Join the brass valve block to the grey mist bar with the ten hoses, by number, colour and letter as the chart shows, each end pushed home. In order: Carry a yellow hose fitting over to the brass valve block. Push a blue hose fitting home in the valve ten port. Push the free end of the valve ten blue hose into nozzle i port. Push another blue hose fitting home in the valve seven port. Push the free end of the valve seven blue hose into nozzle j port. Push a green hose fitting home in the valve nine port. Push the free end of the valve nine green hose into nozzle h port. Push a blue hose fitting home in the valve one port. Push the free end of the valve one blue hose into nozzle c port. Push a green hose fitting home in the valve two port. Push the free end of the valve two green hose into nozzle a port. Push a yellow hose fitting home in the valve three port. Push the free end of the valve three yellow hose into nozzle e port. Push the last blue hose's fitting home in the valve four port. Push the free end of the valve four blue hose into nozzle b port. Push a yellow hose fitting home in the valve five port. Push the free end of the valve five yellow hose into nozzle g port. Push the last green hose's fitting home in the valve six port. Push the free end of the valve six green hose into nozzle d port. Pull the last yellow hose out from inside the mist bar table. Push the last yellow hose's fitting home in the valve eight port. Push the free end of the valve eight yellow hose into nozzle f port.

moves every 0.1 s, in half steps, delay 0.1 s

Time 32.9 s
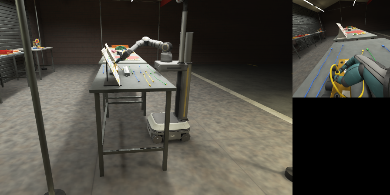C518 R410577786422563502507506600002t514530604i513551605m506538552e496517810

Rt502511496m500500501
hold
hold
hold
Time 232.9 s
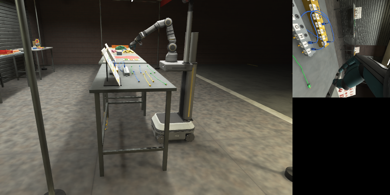C518 R457541821496576564400500494013t512521604i513558605m505537562e555466788

R478618646e395546529
R480624643e398556559
R481632637500500498500e409566595
R483640625e423578620
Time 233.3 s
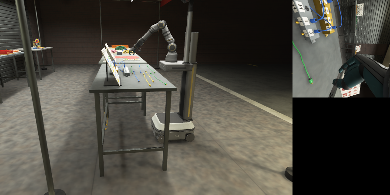C518 R454557841496576565400500495013t512521604i513558605m505537562e540472792

R483642611e438588628
R485624587e455584612
R488600563e469572586
R492570537e481552558
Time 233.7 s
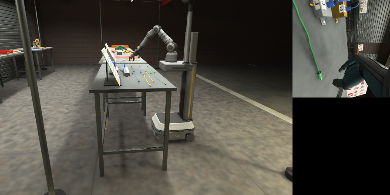C518 R451580861498576565400502495013t512521604i513558605m505537562e528484809

R495546521e488536537
R496526512e495520521
Re498510512
hold
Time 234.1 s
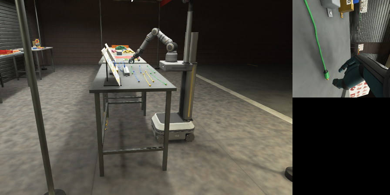C518 R450587865497576565400501495013t512521604i513558605m505537562e526491816

hold
hold
R500508500
R500520500
R500532500498502502500
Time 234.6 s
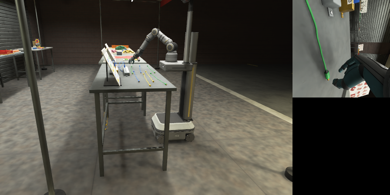C518 R450588865497576565400501495013t512521604i513558605m505537562e526492817

R500540502
R500540502498504502500
R499534504
R499526504
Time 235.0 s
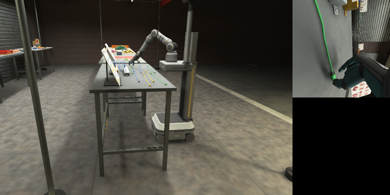C518 R450594865497577564400500496013t512521604i513558605m505537562e524495819

R499520504
hold
hold
hold
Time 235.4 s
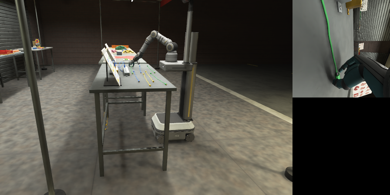C518 R450597865497577564400500497013t512521604i513558605m505537562e523498820

hold
hold
hold
Rt501500500
R502500500
Rt501499500
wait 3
Rt500504500i500496500
hold
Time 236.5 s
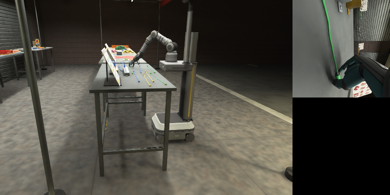C518 R451597866497577564400500497013t512521604i513558605m505537562e523498821

Rt500505500i500496500
Rt500504500i500496500
Rt500504500i500496500
Rt501504500i501496500
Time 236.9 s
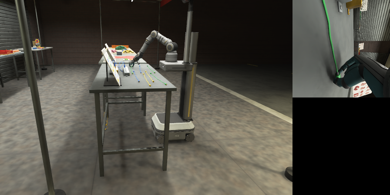C518 R451597866497577564400500497007t512526604i513553605m505537562e523498821

Rt501504500i501495500
Rt501503499i501496499
Rt501509497i501491497m500500498
Rt501515495i502485494m500500497
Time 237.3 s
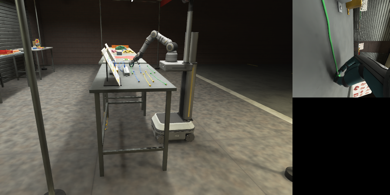C518 R451597865497577564400499497004t512528605i513551606m505537563e523498821

Rt501513496i502487495
Rt501507497i501492497m500500497
Rt501505498i501494498
Rm500500497
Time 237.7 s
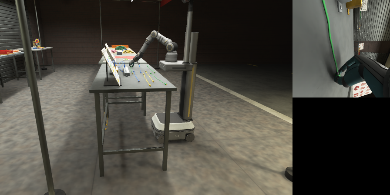C518 R451597866497577564400499497002t512528604i513550605m505537559e523498821

hold
R500496500m500500497
R500488500
R500476500
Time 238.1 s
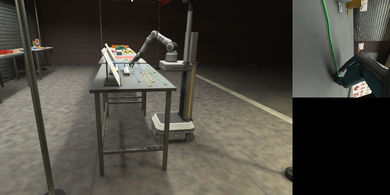C518 R451597865497577564400500497003t513528604i513550605m505537556e523498821

R498466500m500501498
R498458500
R500462500
R500474500
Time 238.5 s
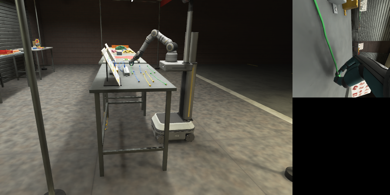C518 R451593865497577564400499496004t513528604i513550605m506538554e525495819

R500486500
hold
hold
hold
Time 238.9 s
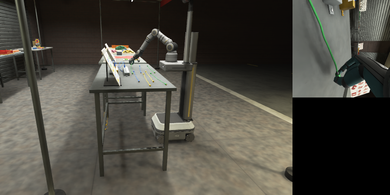C518 R451590865497577564400499497004t513528604i513550605m506538554e526493818

R502488502t500507498
R509474507498500500500t500508498i501493498
R538450532496502501500t500509498i501492498m500500499
R568430561493506505500e589454542
R598422590490510511500e625456567
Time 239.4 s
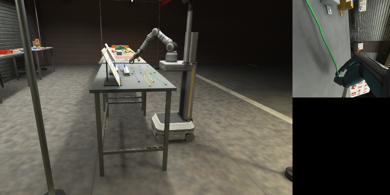C518 R452587866497577563400500497003t512528604i513550605m506538553e527491818

R615424606488514514500t501509497i502490496e650468579
R626432614481520519500t501511496i502488495e662484579
R632438619476526525500t502513496i503487495e667500570
R633440621473530530500t502516494i502486494e666512555
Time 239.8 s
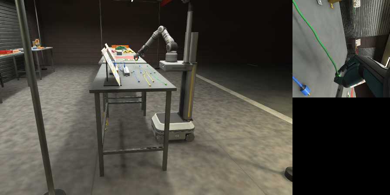C518 R467576881497581559400494503003t512528604i513549605m506538553e547485829

R635440624471532532500t502518493i502484493e652518537
R635438622471534534500t503519492i503482492e627514517
R625434608469536534500t503519493e595502498
R575436550468536536500
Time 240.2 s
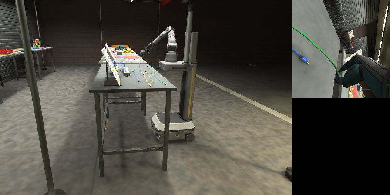C518 R487567899492588546404480522002t512529604i513549605m506538553e570487836

R515442482466536535500t502513496i502488496e535476471
R451458420467536533500t501508498i501493498e521482479
R412476384467536533500e513498496
R392488368467536531500t502510497i502490497e504516515
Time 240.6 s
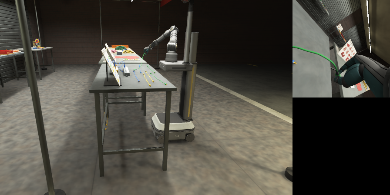C518 R495559904484592535414470541003t512529604i513550605m506538553e578485833

R385494361467536533500t502512496i502488496e492530529
R383494361467536533500t502514495i502486495e474536537
R384494359466534535500t503516494i503484493e454540540
R383496361466534535500t503518493i503483492
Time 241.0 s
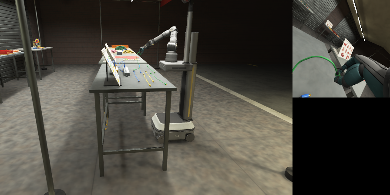C518 R478557881472594521432465564003t512529604i513550605m506538553e578488836

R383496361468536536500t503519493i503482492
R381498361469536534500
R382496359469536534500
R382498359467536533500
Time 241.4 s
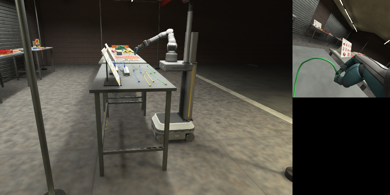C518 R459556859457590511452467581002t512529604i514549605m506538553e566494842

R384498359466536535500
R384498359466536535500
R384498359469534534500
R384500359469534534500e356560436
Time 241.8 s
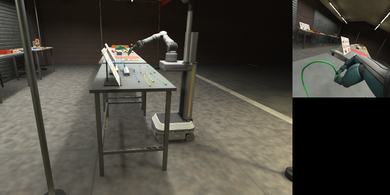C518 R443556840445584505471475592002t512529604i514549605m506538553e546501841

R384502357471532532500e359562416
R384508357471530530500e366568399
R388518360476528527500e377568380
R402550374478524523500
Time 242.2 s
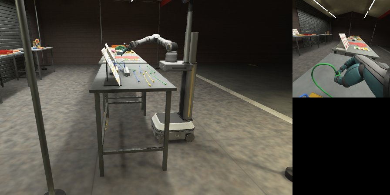C518 R425555819432574503492488599002t512529604i514549605m506538553e524510829

R421582393483518520500
R450596428490512515500
R472590459495506509500
R488570484
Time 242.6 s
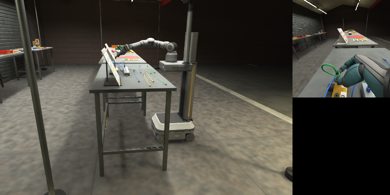C518 R409565798424565504506501600002t512529604i514549605m506538553e510521812

R497548495t504516494i502485494
R500528500t503510497i500491497
Rt503508498i500493498
Rt502508497
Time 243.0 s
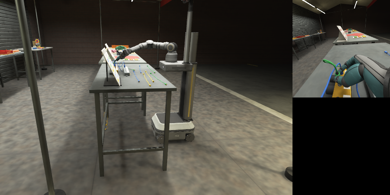C518 R408574796423564505507501600003t513529604i514550605m506538553e508526808

hold
R500500500t500508497
hold
hold
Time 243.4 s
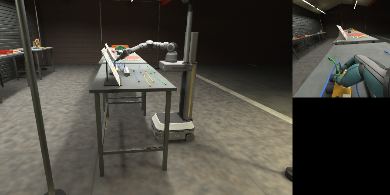C518 R408574796423564505507502600003t514529604i513550605m506538553e508526808

hold
hold
hold
hold
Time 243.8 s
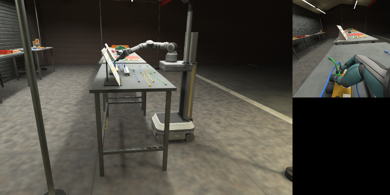C518 R408575796423564505507501600003t514528604i513550605m506538553e508526808

hold
hold
Rt499508498
R500500502
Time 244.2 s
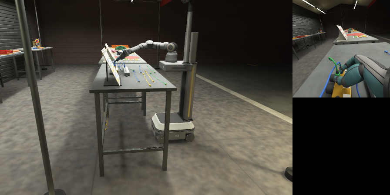C518 R408575796423564505507501600003t514528604i513550605m506538553e508526808

R500504502508502501500
R501510504514502502500
R502512502518500503500
R502512502516500502500
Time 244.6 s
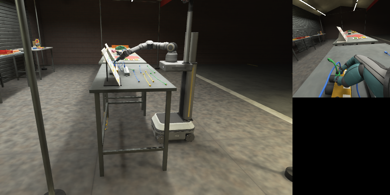C518 R408575797423563508508498600003t513528604i513550605m506538553e508527807

R500512502512500502500
R500512502e497514493
R500512500e500512498
R500510502e502512502
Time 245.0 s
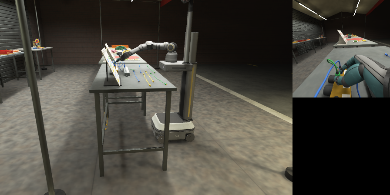C518 R408577797422562511508492599003t513528604i513550605m506538553e507528805

R500506502
hold
hold
Rt499510497i502489496
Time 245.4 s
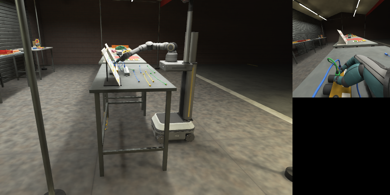C518 R408578797422562512508491599003t514528604i513550605m506538553e507529805

Rt499512496i502487495
Rt499514495i503485494
R500502500t499517494i503483493
R500506500t500519493i503482492
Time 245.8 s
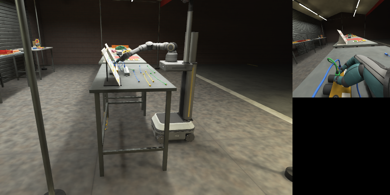C518 R408578797422562512508491599003t513529604i514549605m506538553e507530805

R500508500
R500512502
R500514502i503482492
hold
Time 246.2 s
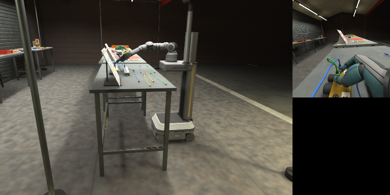C518 R408579797422561512508491599002t514529604i514549605m506538553e507530805

hold
hold
Rt499518493
R500502502t499509497i500492497
R500500502t500499500i500501500
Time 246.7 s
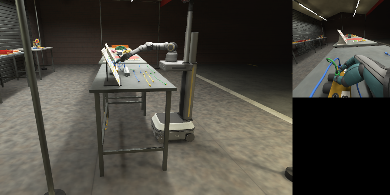C518 R408580797422561512508491599002t514529604i515549605m506538553e507530805

R500498502
R498496502501500496500t500498500i501501500
R498488500503500490500t500498500i500502500
R496482497506502485500
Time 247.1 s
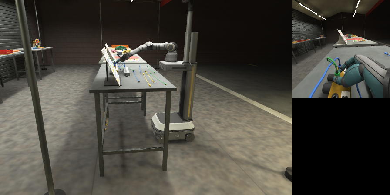C518 R408580797422562512508491599005t515527605i515551605m506538553e507530805

R496478497509502481500t500499500
R496478497509502481500t499499500i499501500m500499503
R498484498506502485500t499499500i499501500m500499506
Ri499501500m500498506
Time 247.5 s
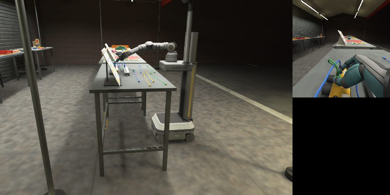C518 R408577797428568515508487599008t514525604i515553605m506538553e506529802

Rt499499500i499501500m500500505
Ri499501500m500500504
Rm500500502
Rm500500502
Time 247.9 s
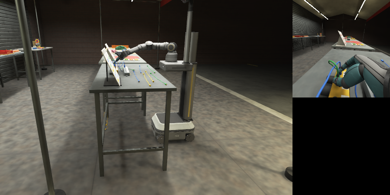C518 R408576797431570516508485599008t513524604i514554605m506536560e506528801

R500498502t500503500i500498500
Rt500505500i500496500
R499496504i500496500
R499496504t499505500i500495500
Rt500501500i500499500
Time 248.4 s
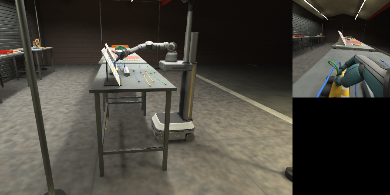C518 R408576797431570516508485599004t513528605i513552605m506536562e506528801

Rt500504499i501496499m500500499
Rt500504499i501496499m500500497
R500502500t500504499
R500504500m500500497
R500510500
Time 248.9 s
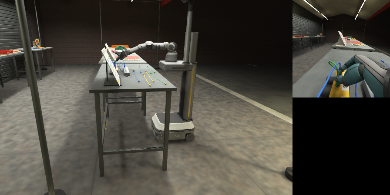C518 R408576797431570516508485599000t513531604i514548605m506537560e506528801

R500512500i500497499m500500498
R500512500
hold
hold
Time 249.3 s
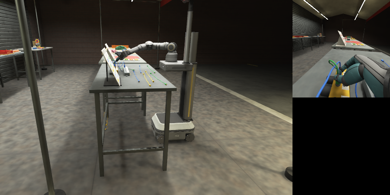C518 R408576797430570516508485599000t515532604i514548605m506537558e506529801

hold
hold
R500508500t498504499i501495499
R500510498t498509497i501490497
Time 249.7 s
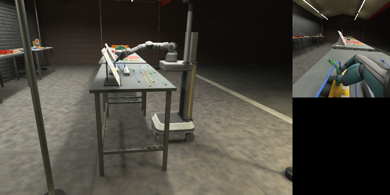C518 R408577797430570516508485599000t516532604i514548605m506537557e506529801

R500514498t499514495i503485494m500501498
R500516498m500500497
R500520498t498514494i502484493
R500522498m500500498
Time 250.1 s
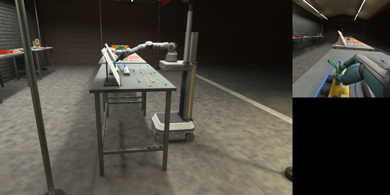C518 R408577797430570517508485598000t518533604i517548606m506537555e506529801

R500524498m500501498
R499526496
hold
hold
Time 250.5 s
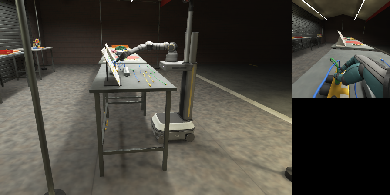C518 R408577797430569517508484598000t518535603i513548605m506538553e506529800

R496516497
R496510497
R496508499
hold
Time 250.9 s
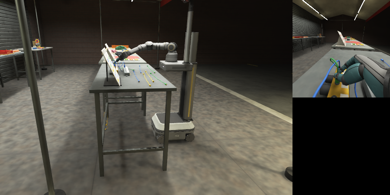C518 R408577797430569517508484598000t518535603i514549605m506538553e506529800

hold
hold
R499510496
R499512494
R499516494
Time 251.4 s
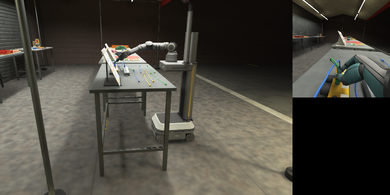C518 R408577797430570517508484598000t517534603i514548605m506538553e506529800

R499520494
R499524492
R499526492
hold
